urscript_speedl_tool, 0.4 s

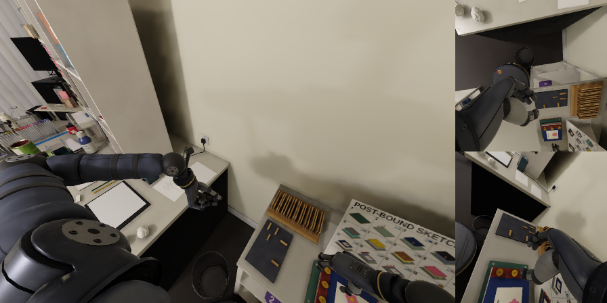R 332 615 114, 1 100 0, -57 0 82, 50, tips 15 14 124, 24 79 125, 7 79 126, -10 40 66, -22 39 60. L -43 504 324, 87 49 -10, 48 -87 -6, 17, tips 15 -31 125, 24 -62 126, 6 -63 125, -10 -40 66, -21 -39 60. Base. Camera 809, 0 64 77, 100 0 0

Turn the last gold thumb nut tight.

halt
